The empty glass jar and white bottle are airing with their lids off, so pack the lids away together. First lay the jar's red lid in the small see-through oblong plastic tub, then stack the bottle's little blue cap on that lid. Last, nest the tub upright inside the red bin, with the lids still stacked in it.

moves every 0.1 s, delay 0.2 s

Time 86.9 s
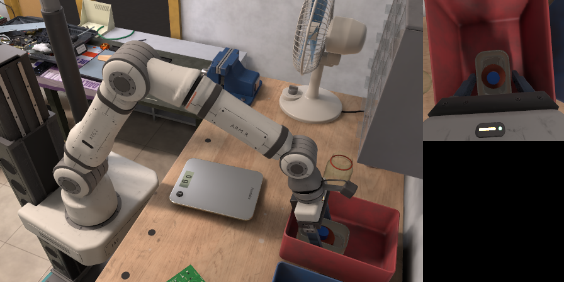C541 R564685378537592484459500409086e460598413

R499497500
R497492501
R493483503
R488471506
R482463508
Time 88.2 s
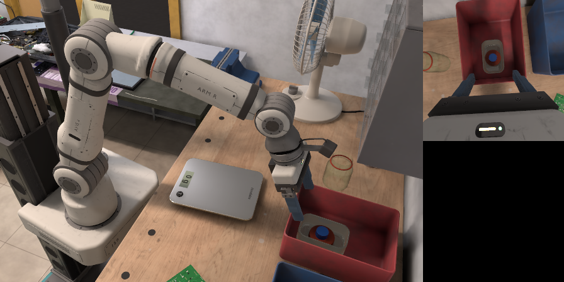C541 R550662384537592484459500409086e442589419

hold
hold
hold
hold
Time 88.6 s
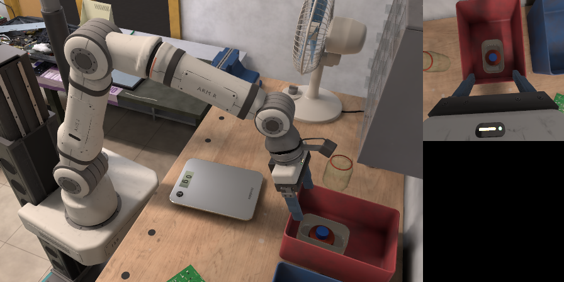C541 R550663384537592484459500409086e442589419

hold
hold
hold
hold
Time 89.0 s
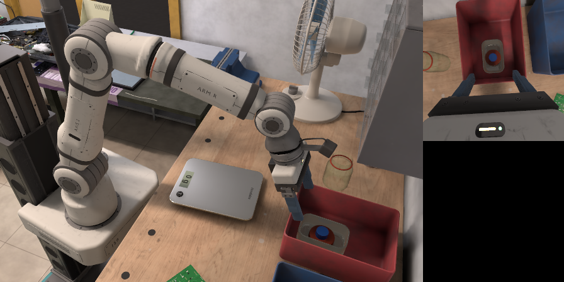C541 R550663384537592484459500409086e442589419

done
